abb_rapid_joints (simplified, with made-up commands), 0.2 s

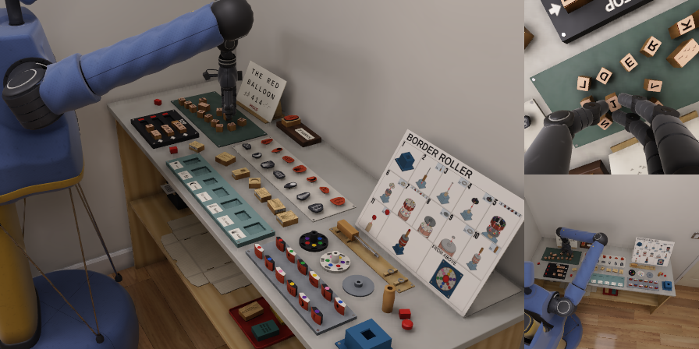R joints 111 11 -109 103 -71 17 108, 696 96 49, 0 0 -100, 29 96 0, 9, tips 0 -16 176, 15 19 178, -15 12 176. Torso joints 534. Base. Camera 147 -1937 1065, 27 81 -52, 95 -32 0
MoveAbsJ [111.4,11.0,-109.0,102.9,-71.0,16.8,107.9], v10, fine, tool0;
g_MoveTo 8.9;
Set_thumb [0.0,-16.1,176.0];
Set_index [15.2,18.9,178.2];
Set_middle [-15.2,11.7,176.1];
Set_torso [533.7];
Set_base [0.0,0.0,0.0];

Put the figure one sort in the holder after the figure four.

MoveAbsJ [114.2,10.5,-110.6,103.7,-69.1,19.0,109.1], v100, fine, tool0;
g_MoveTo 0.0;
Set_thumb [0.0,-10.2,173.9];
Set_index [15.2,10.1,175.1];
Set_middle [-15.2,11.6,176.2];
Set_base [0.0,0.1,0.0];
